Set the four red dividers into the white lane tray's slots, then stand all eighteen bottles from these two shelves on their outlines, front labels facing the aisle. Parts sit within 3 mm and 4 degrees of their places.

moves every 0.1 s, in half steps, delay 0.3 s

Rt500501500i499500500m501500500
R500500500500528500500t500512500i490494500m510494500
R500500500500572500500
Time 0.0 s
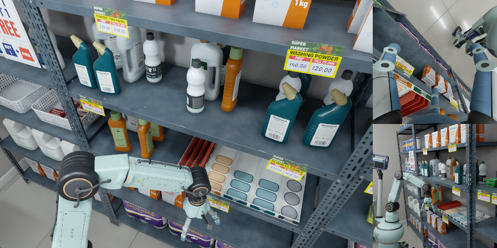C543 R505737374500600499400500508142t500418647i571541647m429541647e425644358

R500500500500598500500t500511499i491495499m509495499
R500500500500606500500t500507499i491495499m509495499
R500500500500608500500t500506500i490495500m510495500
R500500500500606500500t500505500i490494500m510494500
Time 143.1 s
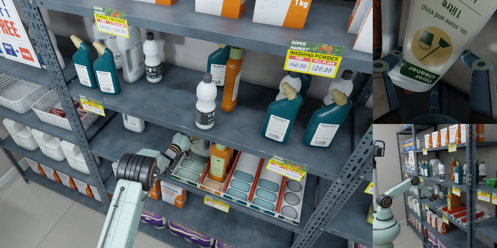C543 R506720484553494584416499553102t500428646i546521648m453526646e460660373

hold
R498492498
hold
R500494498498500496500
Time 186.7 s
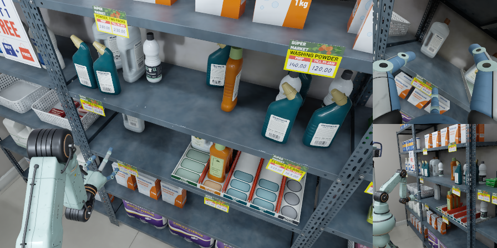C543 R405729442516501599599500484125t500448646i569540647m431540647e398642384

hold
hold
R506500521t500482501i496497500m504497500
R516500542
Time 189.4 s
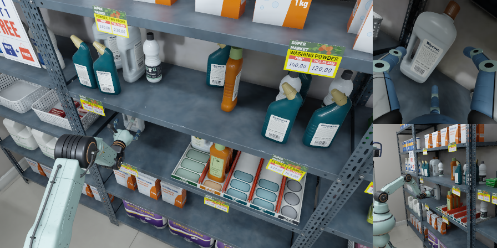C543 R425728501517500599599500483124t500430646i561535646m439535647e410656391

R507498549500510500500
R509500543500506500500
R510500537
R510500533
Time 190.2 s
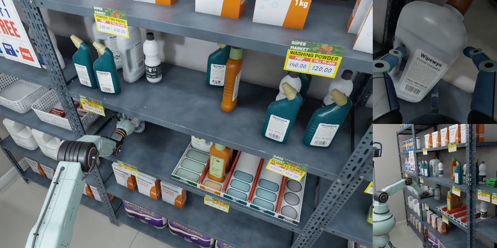C543 R429727519530500596596501470124t500430646i561535646m439535647e407669396

Rt500498500
hold
Rt500499500i491495500m509495500
Rt500507500i483490502m516490502
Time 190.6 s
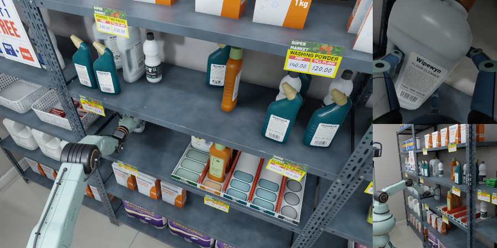C543 R430728523529500596596500471123t500431647i561535646m439535647e407672396

Rt500515501i483490501m516491501
Ri486492500m520487500
Ri484489499m519486500
Ri482486499m517483499
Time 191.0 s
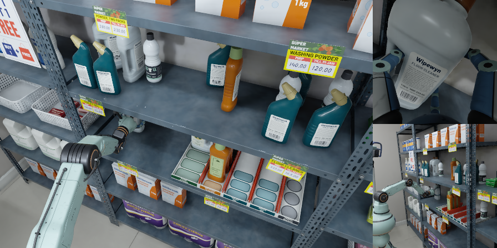C543 R430728523529500596596500471113t500432647i554531647m445532647e407672396

Ri483484498m515480498
Ri484482497m513477497
Ri487481497m511476497
Ri490481496m510476496
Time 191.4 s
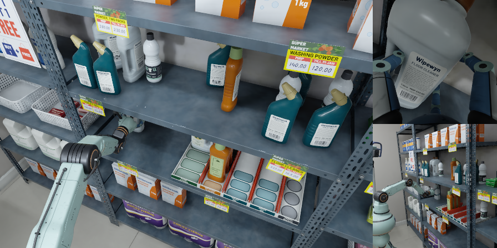C543 R430728523529500596596500471097t500434647i543528647m456529648e407672396

R498500502500500500500
hold
hold
R498498500
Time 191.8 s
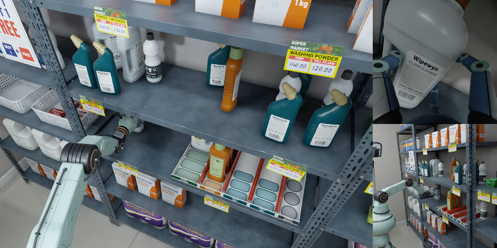C543 R430727523530500596596500470095t500429646i540523648m457524648e407672396

R500496500
R500492500
R500486498
R502480498
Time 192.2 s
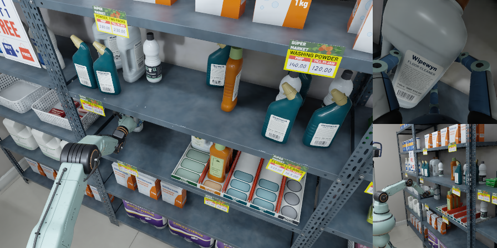C543 R430727523529500596596500471095t500427645i540521647m456522648e407672396

R502476498504500502500
R500480498
hold
hold
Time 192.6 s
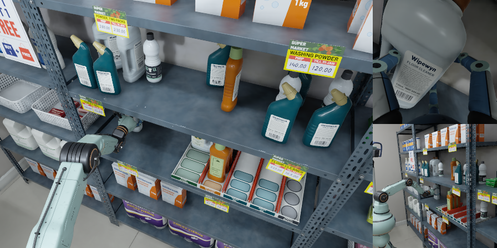C543 R430726523529501596596499471095t500426645i537521647m454520648e407671396

hold
R504490486502508502500
R509486473502518502500
R513484459502526502500
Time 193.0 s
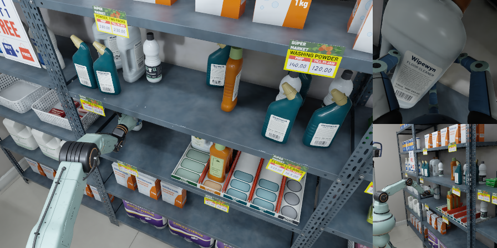C543 R430724523529500596596499471095t500426645i537521647m454520648e407670396

R518484448500534502500
R518486444500538502500
R520492444502538502500
R520496444502538502500
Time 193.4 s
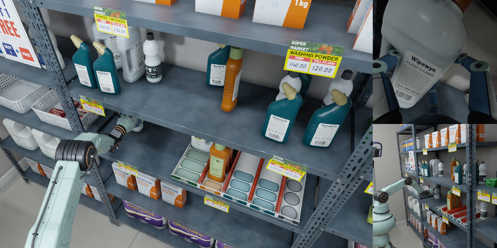C543 R432723518540499592592500460095t500426645i536521647m454519648e405666395

R520498444502538502500
R518498444502538502500
R520498444502540502500
R520498444502540500500
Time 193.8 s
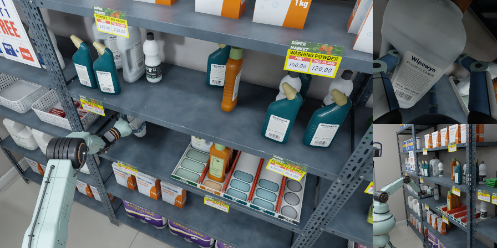C543 R437722505564500577577499436095t500426645i536522647m454519648e399662394

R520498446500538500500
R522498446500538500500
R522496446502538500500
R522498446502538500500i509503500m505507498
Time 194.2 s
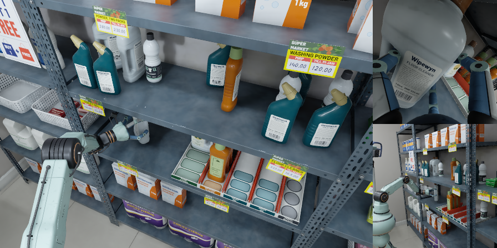C543 R443722493583500555555500417094t500426645i536522647m454519648e395664394

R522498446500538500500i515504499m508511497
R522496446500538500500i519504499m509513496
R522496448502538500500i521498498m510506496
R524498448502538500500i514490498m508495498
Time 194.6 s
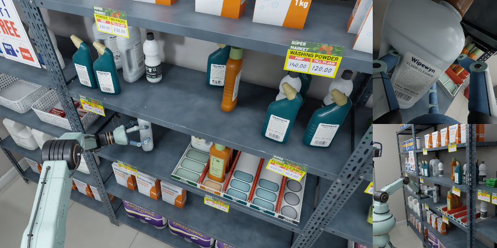C543 R448722480595500530530498405092t500427645i534523647m456520648e394667395

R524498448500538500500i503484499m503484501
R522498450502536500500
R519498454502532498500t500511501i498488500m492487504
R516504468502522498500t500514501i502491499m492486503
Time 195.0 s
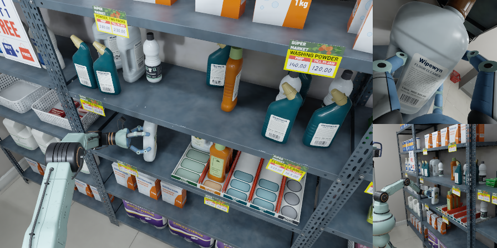C543 R453722468600500502502498400099t500438647i553531645m466534643e395672396

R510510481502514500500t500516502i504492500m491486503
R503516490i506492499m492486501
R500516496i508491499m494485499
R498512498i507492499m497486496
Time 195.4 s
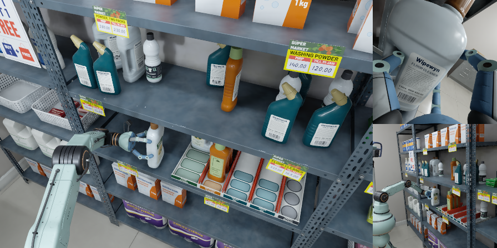C543 R458723458598500479479497402099t500432646i550528646m461527647e398677398

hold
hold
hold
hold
